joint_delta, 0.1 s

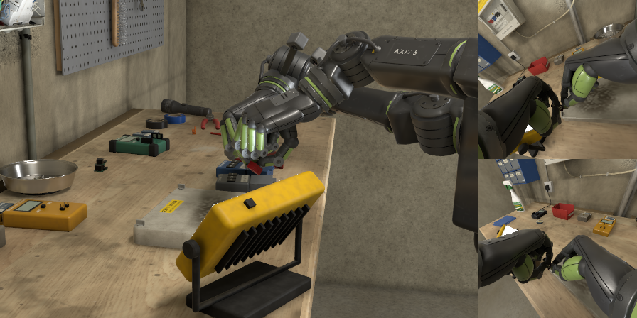R joints 61 92 -40 130 86 -52 82, 429 -273 133, 27 67 -70, 93 -37 0, 0, tips 16 42 124, 16 55 126, 7 43 74, -9 40 66, -21 39 60. L joints 116 -12 -91 80 72 -66 80, 440 -254 127, 11 -20 -97, -90 39 -18, 0, tips 12 -37 106, 20 -47 105, 7 -45 63, -10 -42 56, -22 -42 51. Torso joints 305. Camera 1053 546 397, -57 -78 -25, -81 58 2

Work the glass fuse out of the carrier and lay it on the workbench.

R500500499502499501502500t504534482i507466480m500500497r500500497l500500497 L500500500499501500500501t511477483i504515488m500500500r500500500l501501501
